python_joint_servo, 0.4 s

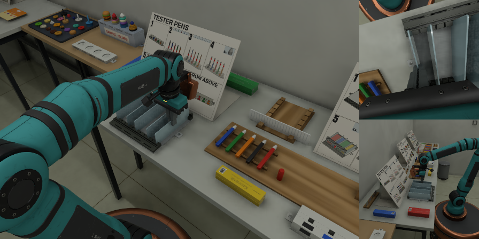R joints -33 -20 129 0 71 16, 375 200 56, 0 0 -100, -29 96 0, 2. Base. Camera 36 -437 734, 37 63 -68, 84 -54 -5
arm.servo_j([-0.570, -0.350, 2.250, -0.004, 1.243, 0.279])
arm.gripper.move(0.002)
base.move(0.000, 0.000, 0.000)

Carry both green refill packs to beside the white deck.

arm.servo_j([-0.571, -0.352, 2.252, -0.007, 1.237, 0.281])
arm.gripper.move(0.016)
